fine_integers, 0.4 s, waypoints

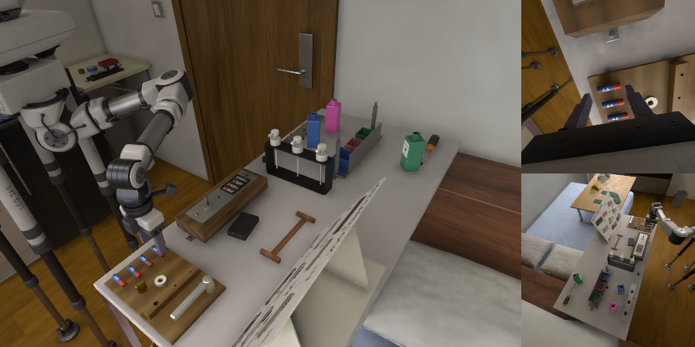R 622 -146 39, 0 1 -100, 96 -27 0, 60. Base. Camera 1146 -582 679, -34 73 -59, 93 37 -7
62217,-14641,3935,-24995,-18969,-55,6021,0,0,0

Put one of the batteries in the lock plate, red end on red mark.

62591,-14409,2174,-25155,-18917,-39,6021,14,23,1
